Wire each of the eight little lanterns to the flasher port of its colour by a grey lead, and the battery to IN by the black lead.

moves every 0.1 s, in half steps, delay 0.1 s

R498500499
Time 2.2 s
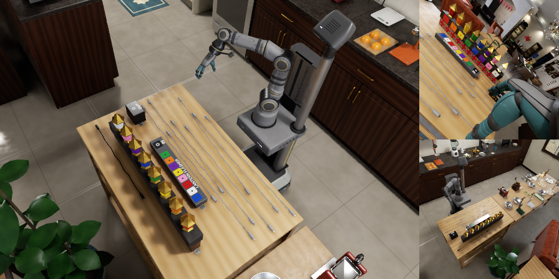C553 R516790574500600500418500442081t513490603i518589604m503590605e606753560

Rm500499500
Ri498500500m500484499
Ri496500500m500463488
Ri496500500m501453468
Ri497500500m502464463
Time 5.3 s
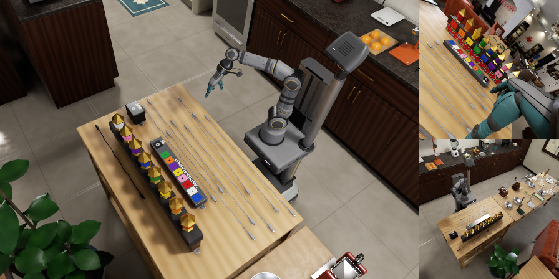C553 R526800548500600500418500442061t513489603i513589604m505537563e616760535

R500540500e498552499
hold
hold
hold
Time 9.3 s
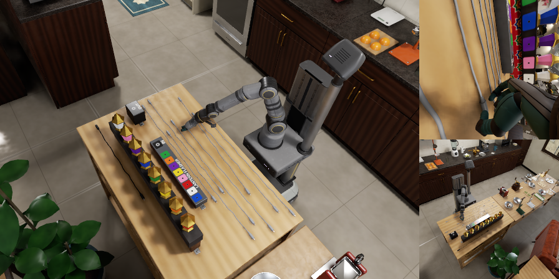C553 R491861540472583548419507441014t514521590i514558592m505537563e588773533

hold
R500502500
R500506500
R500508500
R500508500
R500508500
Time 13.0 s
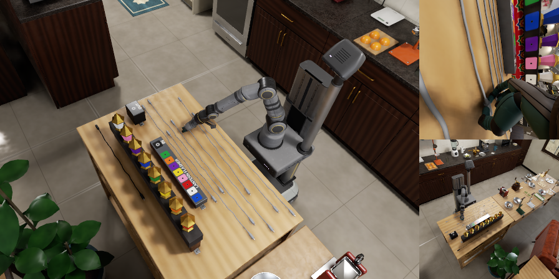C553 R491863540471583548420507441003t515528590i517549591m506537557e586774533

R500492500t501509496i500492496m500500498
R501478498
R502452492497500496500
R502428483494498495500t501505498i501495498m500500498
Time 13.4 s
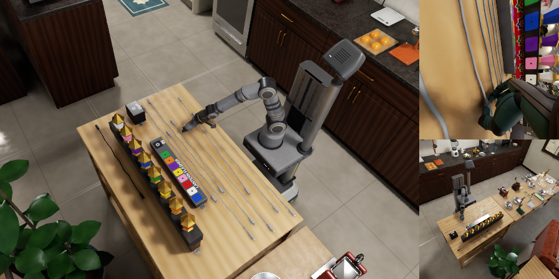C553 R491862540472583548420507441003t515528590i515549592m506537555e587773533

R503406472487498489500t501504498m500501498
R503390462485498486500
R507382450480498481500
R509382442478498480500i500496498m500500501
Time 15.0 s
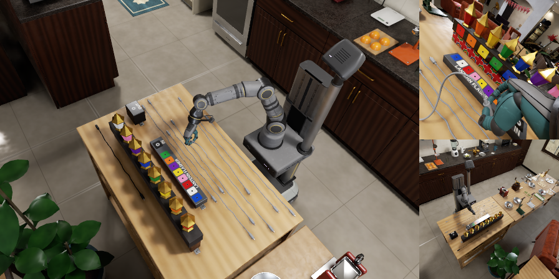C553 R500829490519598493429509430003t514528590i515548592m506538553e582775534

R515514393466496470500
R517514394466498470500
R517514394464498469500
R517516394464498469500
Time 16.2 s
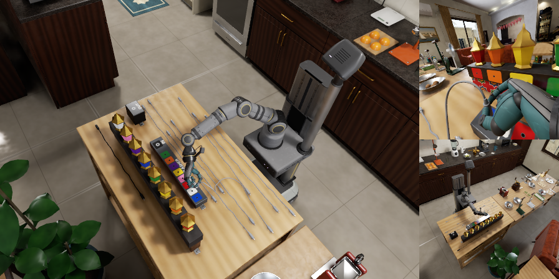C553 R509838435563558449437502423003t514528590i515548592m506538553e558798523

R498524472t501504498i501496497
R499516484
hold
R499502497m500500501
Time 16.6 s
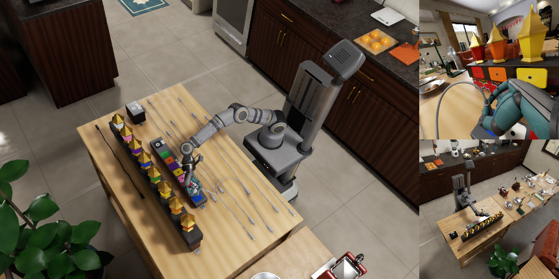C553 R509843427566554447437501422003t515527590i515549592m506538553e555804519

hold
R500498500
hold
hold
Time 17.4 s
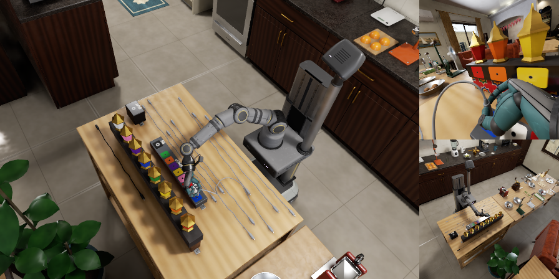C553 R509844426566554447437501423003t515527590i515549591m506538553e555804519

hold
R500500500
R499506502496500498500
R497514501495500497500
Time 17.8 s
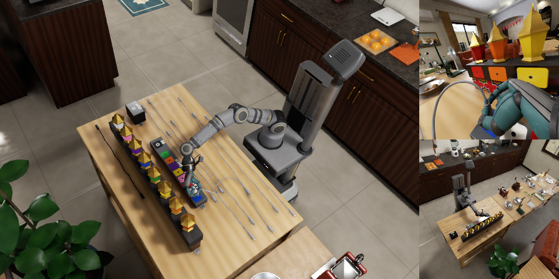C553 R509844426566554447437501423003t515527590i515549591m506538553e555804519

R496520503493500496500
R497520501495500497500
R497516501496500498500
R499514502
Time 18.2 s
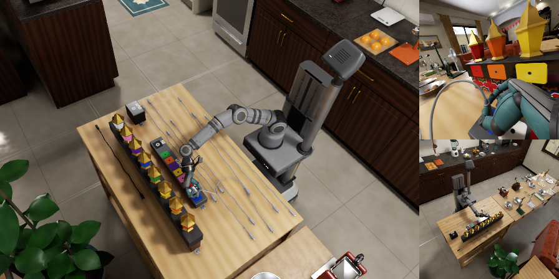C553 R509846426566551445437500423003t515527590i515549591m506538553e554806520

R499510502
R500510500
Rt500505498i501495498
R500506500t500506498i501494498
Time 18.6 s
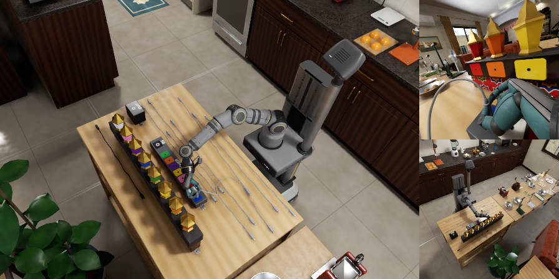C553 R509848427567550445437499423003t515527590i515549591m506538553e553807520

Rt499507497i501493497m500500499
Rt499508497
Ri501492496
Rt500512494i502488493
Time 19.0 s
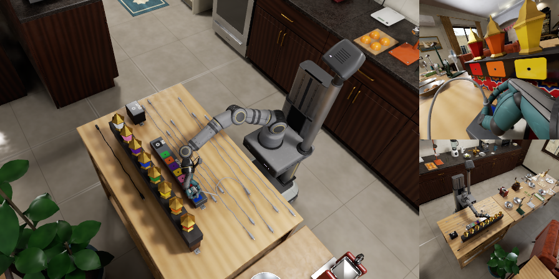C553 R509849426567550445437499423003t516528590i515549591m506538553e553807520

R499504502500500500500t501520488i504481487m500500501
R499504502497500501500t503527481i506476480
hold
Ri505476478
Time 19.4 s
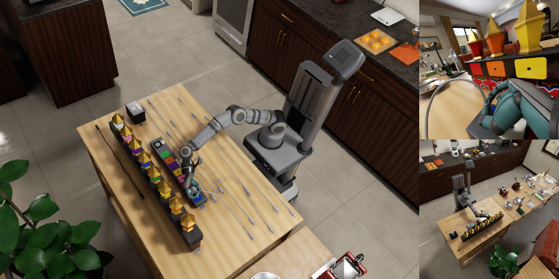C553 R509849426567550445437498423002t515528590i516548592m506538553e553807520

R499506502t504527480m500500499
R501510503499500502500
R501512503
R501514503499500502500
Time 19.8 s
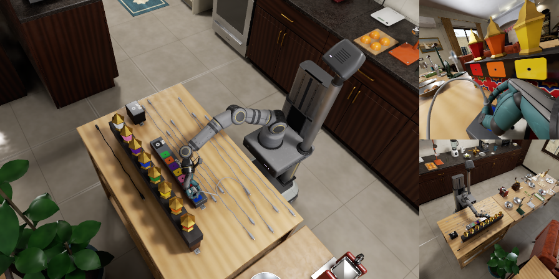C553 R509849426566550444437497423002t516529591i516548592m506538553e553808520

R498516504
R498516504
R496518503
R498518504t502524482
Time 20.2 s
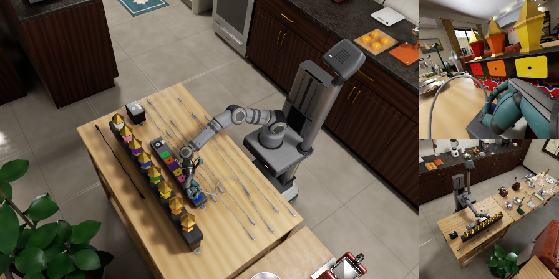C553 R509850426566550443437496423000t517530590i516549592m506538553e553808521

hold
hold
hold
Rt502525482i506474478
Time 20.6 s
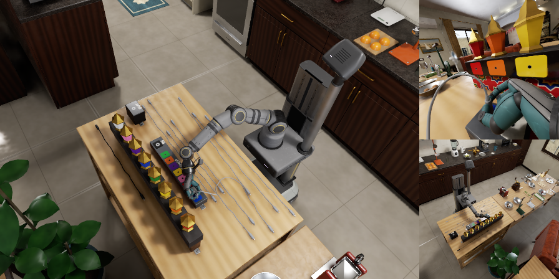C553 R509850426566550443437495423000t517531589i516549592m506538553e552808521

R498514504500500500500
R498514504499494502500
R499514502496484503500
R497514501496472503500
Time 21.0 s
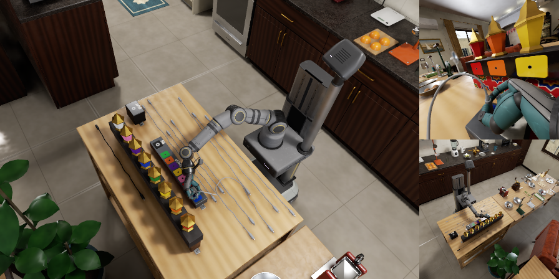C553 R509850426566550443437495422000t518531589i516549592m506538553e552809521

R498514499497466501500
R497514501500478500500
R498512504503504499500
R500512504503530499500
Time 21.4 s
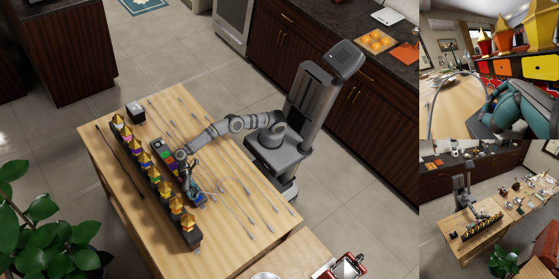C553 R509851426573550453450492414000t518531589i515549592m506538553e551818514

R499510506501544498500
R499512506501548498500
R499512506501548498500
R499512506503532499500
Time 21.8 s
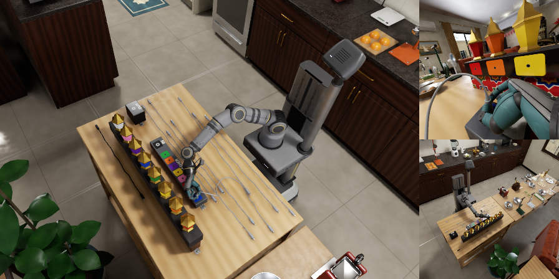C553 R509851426561549438432492427000t518531589i516549592m506538553e552808523

R498512504503502499500
R496512503502474501500
R496510500502458501500
R496510500503454499500
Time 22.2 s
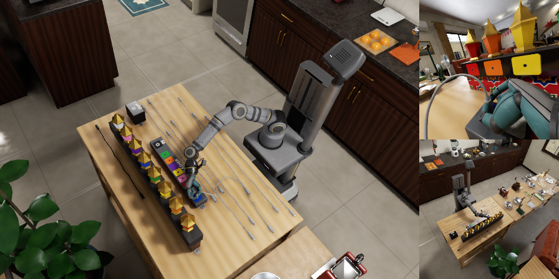C553 R509851426558549436429492430000t518531589i516549592m506538553e553805525

R496510500503452499500
hold
R496510503501492498500
R498510504501516498500
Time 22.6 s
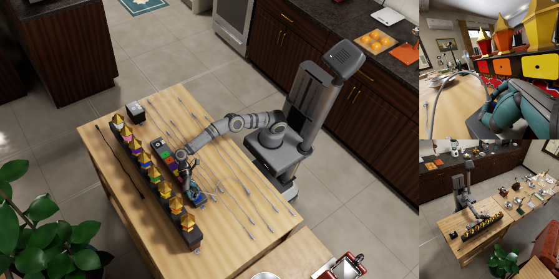C553 R510851426573550453450492414000t519531589i515548591m506538553e551817515

R497510505501530498500
R497510505503528499500
R497510505503520499500
hold
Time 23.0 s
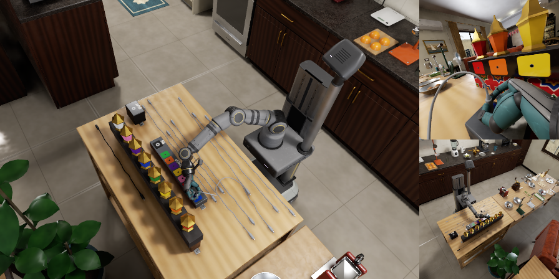C553 R510851426566550444439492421000t518532588i515549592m506538553e552811520

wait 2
Rt501523484i507474477
R496508504t500520487i506476480
R496504504t499517490i505479484
R496502504t499509496i502488494
Rt501500500i500499500
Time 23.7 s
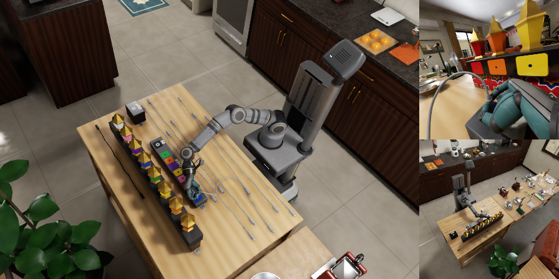C553 R510851426565550442437492423000t518532588i515549592m506538553e552809522

Rt501500500i499500500
Rt500499499i499501499
Rt500499499i500501499
Rt499498500i500501499
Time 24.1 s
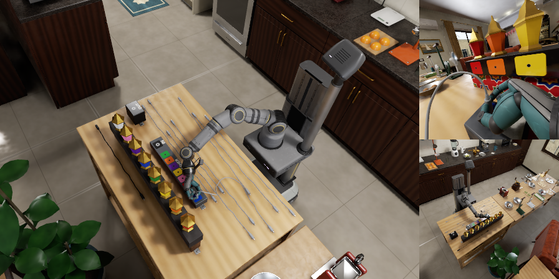C553 R509851427565550442437493423002t519530589i515551593m506538553e552808522

Rt498491502i499508499m500499504
Rt496489502i499508498m500500505
Rt496493502i499506499m500500505
Rt498498500i500501499m500500505
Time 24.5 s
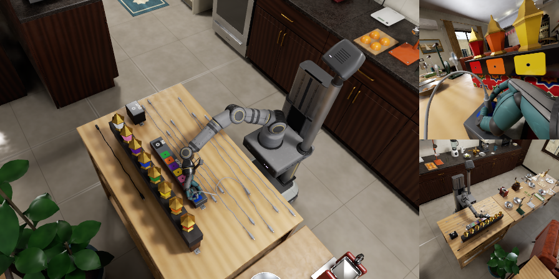C553 R509852427565550442436493423012t517523590i515557592m506537556e552809522

R495498506t499501500i500499500m500500504
R483496516m500499504
R467490531
R455484542
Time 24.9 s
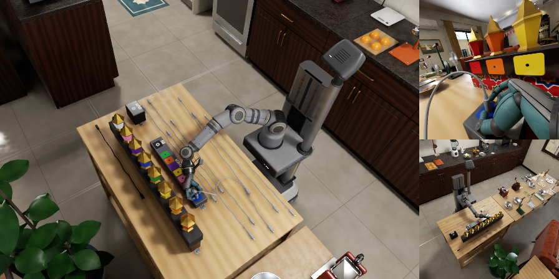C553 R509852427565550442437493423015t515520590i514559591m506537560e552809522

R455464551
R467436557
R477414564504502504500
R481416575512504512500
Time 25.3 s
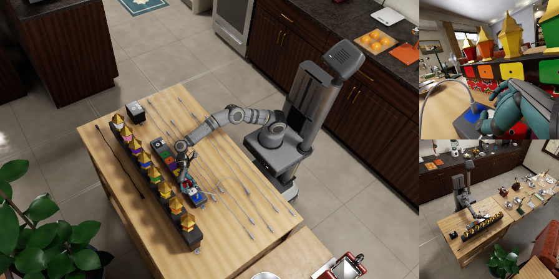C553 R501846435565550442436493423014t514521590i514558591m506536562e551810524

R480438581521506521500
R477466582527506527500
R476484580531508531500
R475494577533510532500
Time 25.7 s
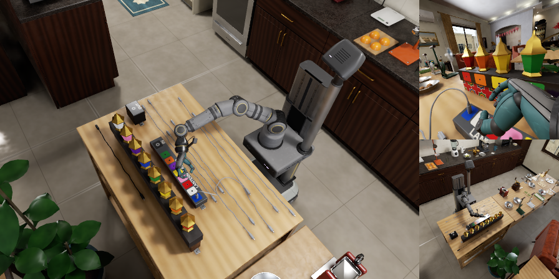C553 R498835448557561446435494424014t514521590i514558591m506536562e556799529

R475496577533510532500
R475498577531510531500
R475498577531508531500
R476498575533508532500
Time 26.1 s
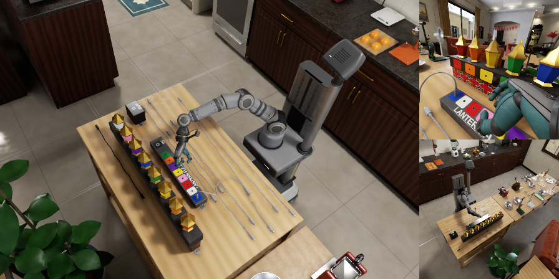C553 R493835462541580456431496427014t514521590i514558591m506536562e562791532

R475498577533510532500
R476500575532510534500
R476500575531510533500
R476500575533510532500
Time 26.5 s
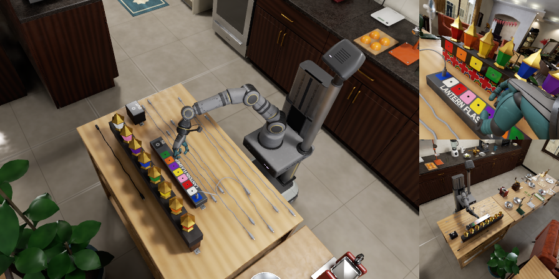C553 R488835475523593471428496430014t514521590i514558591m506536562e568785534

R473500576533510532500
R474500574533510532500
R476502575533510532500
R476502575531510531500
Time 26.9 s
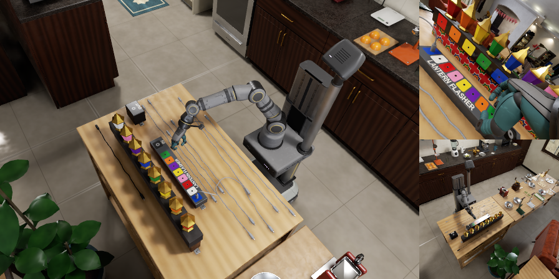C553 R483836488503599488425494434014t514521590i514558591m506536562e574780534

R476502575531510531500
R474502574531508531500
R475502573533510532500
R475502573533510532500
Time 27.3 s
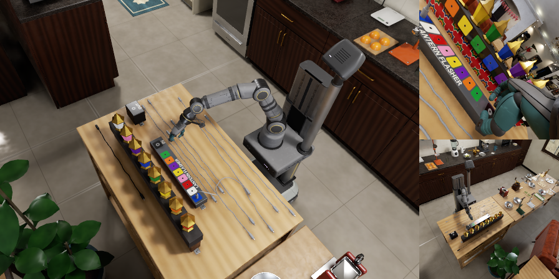C553 R479836502485599506423492437014t514521590i514558591m506536562e579777534

R475504573532510534500
R475510573531510531500
R474524570531510531500
R473542563530510530500
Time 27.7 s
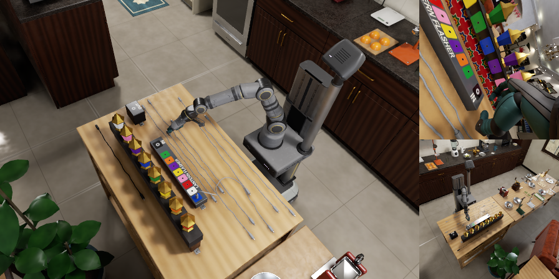C553 R474837515468591526421489439014t514521590i514558591m506536562e583775533

R475562550527508527500
R480578537522506522500
R483578525518504518500
R487564518513504513500
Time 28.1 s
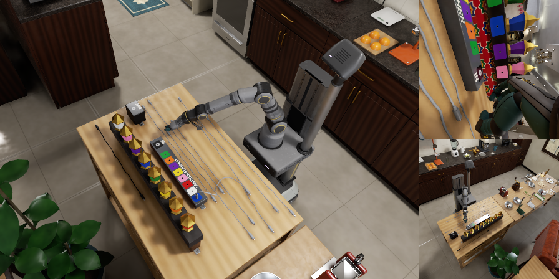C553 R469846525456579542420486441014t514521590i514558591m506536562e581777526

R492540512509502509500
R495522506504502504500
hold
hold
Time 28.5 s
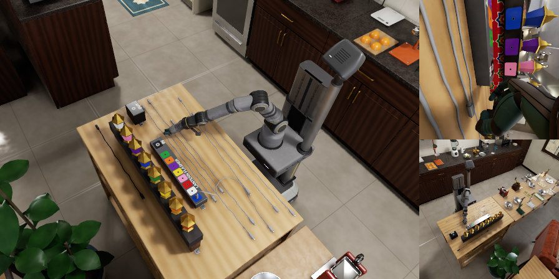C553 R468854527451574547420485442014t514521590i514558591m506536562e577780518

hold
R498508504500498500500
R496520507500496500500
R493534510501494498500t500502499i500498499
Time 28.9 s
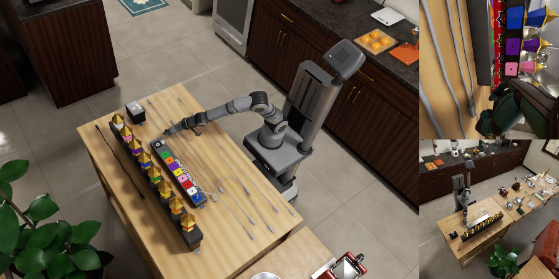C553 R467855527451573547420485441014t514521590i514558591m506536562e577781518

R493540510501494498500t500501500i500499500
R494538508t500502499i500497499
R497528505t500505499i501495499m500500498
R499518502t500500501i500501501m499500500
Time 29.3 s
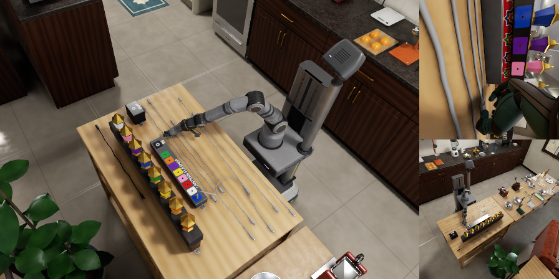C553 R466861529450574546422485439011t515522590i514556591m506536562e573783520

Rm500500501
Ri499503501m500500501
Rt500497500
Rt500504500i500495500
Rt501504500
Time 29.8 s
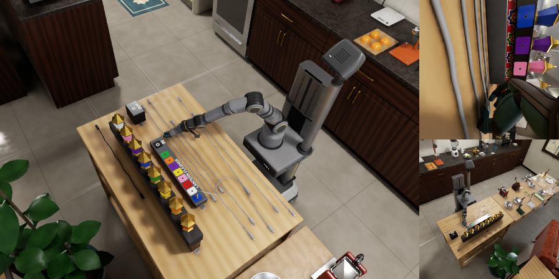C553 R466863529450574546422486439011t514523591i514557591m505536562e572784520

hold
Ri501495500
Ri501495500
Rt501502500i501495500
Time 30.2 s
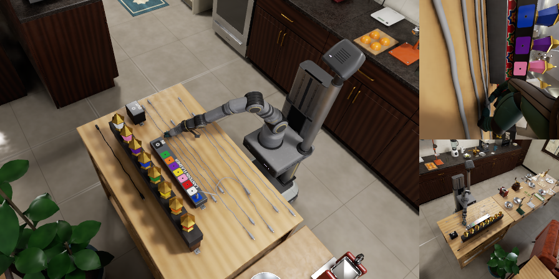C553 R466863529450574546422486439005t514526591i515552592m505536562e572784520

Ri499500500
Rt500501499i500497499
Rt501505497i501493496m500500498
Rt501508496i502490495m500500497
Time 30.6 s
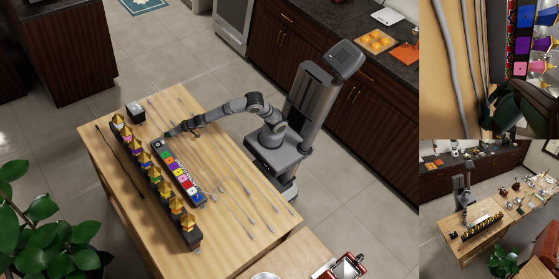C553 R466863529450574546422486439003t514527591i515550592m505536562e572784520

hold
Rm500500497
Rm500500497
Rt502509496i502491495
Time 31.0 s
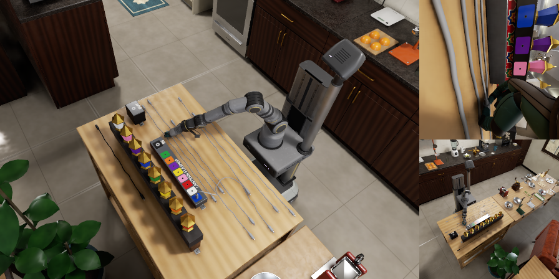C553 R466863529450574546422485439003t514527590i515548592m505536559e572784520

Rm500500497
hold
hold
R500490500m500500498
